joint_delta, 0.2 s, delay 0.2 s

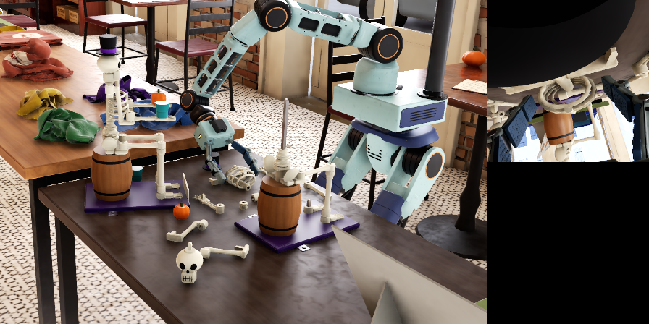R joints 16 69 -16 82 65 83 22, 521 -16 33, 0 85 -53, -100 1 0, 104. Torso joints 310. Base. Camera 1569 1392 741, -56 -75 -36, -81 59 4

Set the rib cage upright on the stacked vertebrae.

R500499501504502495493475 B500500500
